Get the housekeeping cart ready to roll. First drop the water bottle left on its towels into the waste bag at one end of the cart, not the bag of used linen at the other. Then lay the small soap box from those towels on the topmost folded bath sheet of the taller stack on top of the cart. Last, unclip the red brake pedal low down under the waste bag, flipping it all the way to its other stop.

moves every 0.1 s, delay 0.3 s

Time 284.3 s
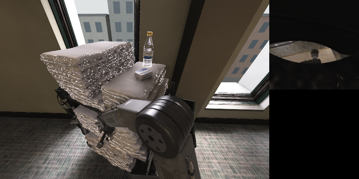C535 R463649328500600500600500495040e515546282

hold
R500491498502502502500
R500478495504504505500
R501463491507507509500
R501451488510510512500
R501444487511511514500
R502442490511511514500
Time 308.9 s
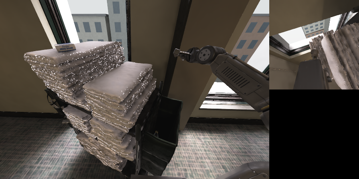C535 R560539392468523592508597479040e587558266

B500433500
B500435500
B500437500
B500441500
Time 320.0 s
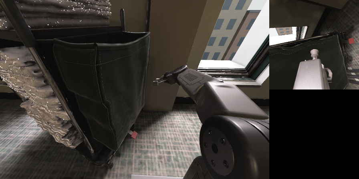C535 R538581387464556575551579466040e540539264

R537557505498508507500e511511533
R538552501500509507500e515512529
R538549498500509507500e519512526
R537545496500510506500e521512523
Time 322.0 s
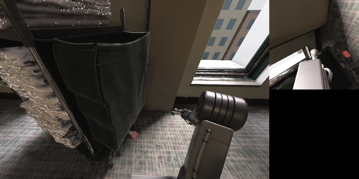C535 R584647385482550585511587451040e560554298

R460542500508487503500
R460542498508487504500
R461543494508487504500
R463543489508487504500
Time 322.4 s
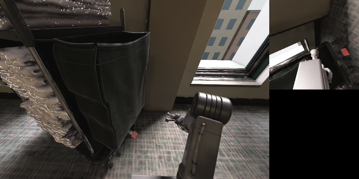C535 R568662385466541585514591462040e563562308

R465543483507488505500
R467542479507489505500
R469542474506489505500
R471541471506489505500
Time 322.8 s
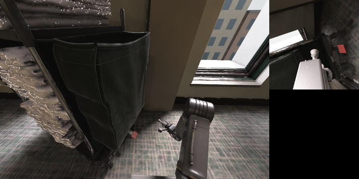C535 R553679383450529581515596475040e568580321

R472542471506490505500
R473544475505490504500
R474547484503489503500
R476549494502488502500
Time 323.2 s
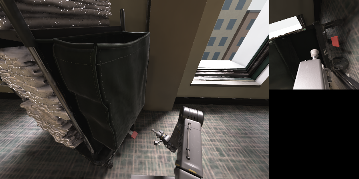C535 R538700370433515573510599488040e571602329

R481545501501489500500
R485538506499491499500
R489530507499494499500e486528500
R492522505499496499500e488521500
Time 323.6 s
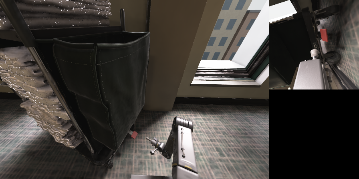C535 R526721365421509561507600495040e569627333

R496511503
R499503501
R500500500500500500500
hold
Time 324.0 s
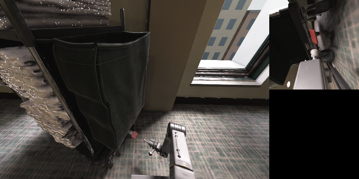C535 R522732367416510554508600495040e563640333

R500501501
R495507504
R488515508
R481523512
R475527515
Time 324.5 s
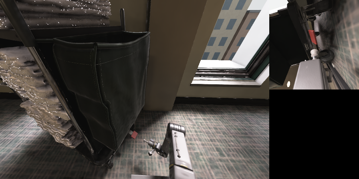C535 R521734368416510553508599494040e563641333

R472525517
R469519519500500499500
R466511520
R465505521
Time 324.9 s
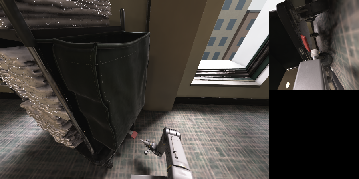C535 R512744373416510553508600494040e557652331

R470501519
R476500515
R482500511
R486500508
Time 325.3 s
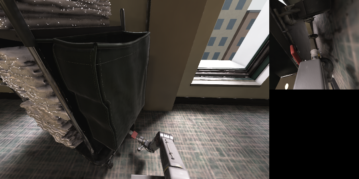C535 R497748383416510553509599495040e548660329

R490500506e490503498
R494495504e493497502
R503472501e508466516
R511451497e518442525
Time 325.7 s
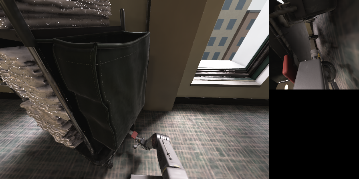C535 R490748387416510553509599494040e542663328

R510460498
hold
R500504499
R499511500
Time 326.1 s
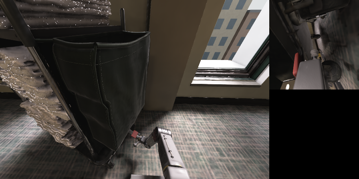C535 R490739387416509554508600495040e544652332

R498510500
R499504500
hold
hold
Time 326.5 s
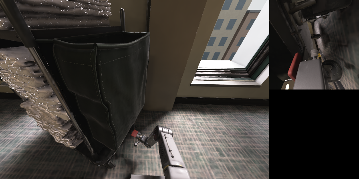C535 R491737387416510553508600495040e545650334

R509501494
R519502488
R527502482
R534503477
R537500476
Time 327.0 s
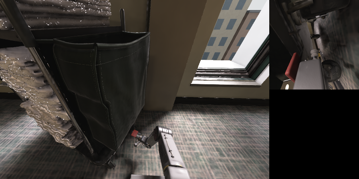C535 R493738386416511553509599494040e546650333

R537497477e520492499
R533494479e517490499
R529492481e516490499
R524492485
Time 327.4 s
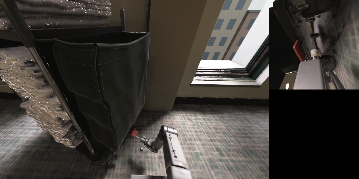C535 R507739377416511553509599494040e555648333

R517495489
R509497495
hold
hold
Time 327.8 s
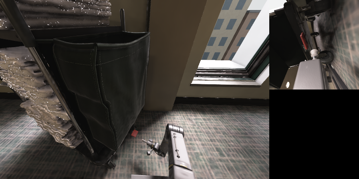C535 R520736368416511553509599494040e562643332

hold
hold
hold
hold
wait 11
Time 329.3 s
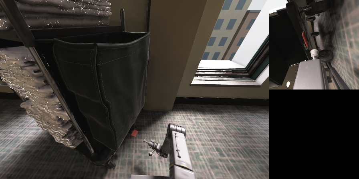C535 R522735367416511553509599494040e563643332

hold
hold
hold
hold
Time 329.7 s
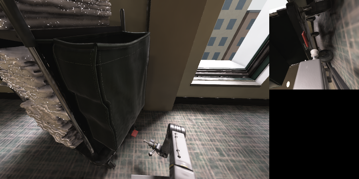C535 R522735367416511553509599494040e563643332

done
